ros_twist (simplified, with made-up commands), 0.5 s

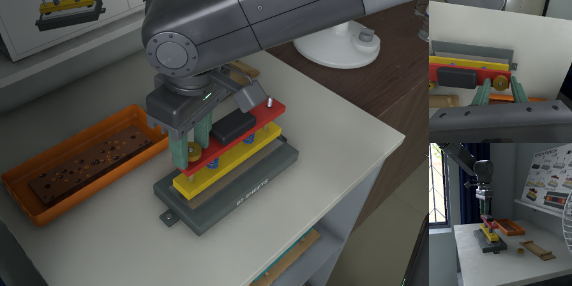R 505 139 128, 0 0 -100, 6 100 0, 38. Camera 273 478 576, 34 -59 -73, -85 -53 3

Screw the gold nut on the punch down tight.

twist: {linear: {x: 0.000, y: 0.000, z: 0.000}, angular: {x: 0.00, y: 0.00, z: 2.10}}
gripper: {position: 0.038}
